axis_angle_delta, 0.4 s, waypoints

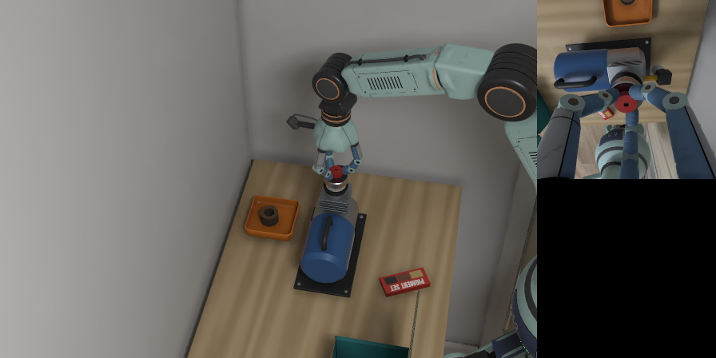R 389 -273 212, 0 0 -100, -83 -56 0, 21, tips 0 -18 146, 17 2 145, -11 16 146. Camera 665 1020 1567, -7 -69 -72, -99 15 -4

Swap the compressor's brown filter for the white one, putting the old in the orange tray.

position: -0.1 0.2 0.2; rotation: 0.00 0.00 -1.00 9.0; gripper: 0.6; thumb: 0.1 1.8 -0.9; index: -2.9 0.4 -1.4; middle: 1.2 -3.1 -1.5
